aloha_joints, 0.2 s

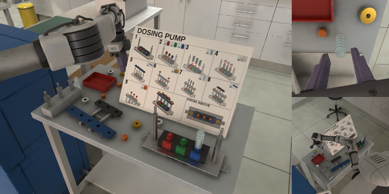R joints 41 97 -100 75 89 -85 107, 863 -80 86, 4 -17 -98, 96 30 -1, 36. Torso joints 685. Base. Camera 167 -597 579, 68 41 -61, 50 -86 -1
[0.708, 1.686, -1.750, 1.305, 1.562, -1.487, 1.863, 0.33, 0.685, 0.000, 0.000, 0.000]

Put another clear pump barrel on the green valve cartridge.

[0.710, 1.651, -1.766, 1.300, 1.528, -1.461, 1.865, 0.33, 0.685, 0.000, 0.000, 0.000]
